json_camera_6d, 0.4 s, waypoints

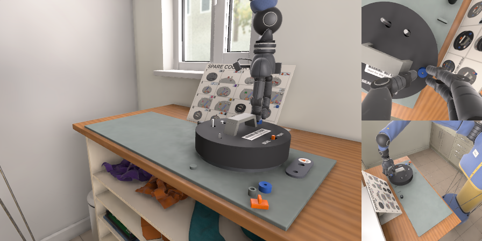R 240 -22 691, 0 96 27, 45 -24 86, 20, tips 0 -22 176, 15 19 177, -15 21 178. Base. Camera 278, -1 -96 -27
{"arm": {"position": [0.240, -0.022, 0.691], "rotation": [-0.895, -0.120, 0.429, 0.446, -0.243, 0.861], "gripper": 0.020, "thumb": [0.000, -0.022, 0.176], "index": [0.015, 0.019, 0.177], "middle": [-0.015, 0.021, 0.178]}, "base": [0.000, 0.000, 0.000]}

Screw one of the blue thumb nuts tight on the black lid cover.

{"arm": {"position": [0.242, -0.018, 0.691], "rotation": [-0.944, 0.095, -0.316, -0.330, -0.272, 0.904], "gripper": 0.022, "thumb": [0.000, -0.023, 0.177], "index": [0.015, 0.021, 0.178], "middle": [-0.015, 0.023, 0.178]}, "base": [0.000, 0.000, 0.000]}
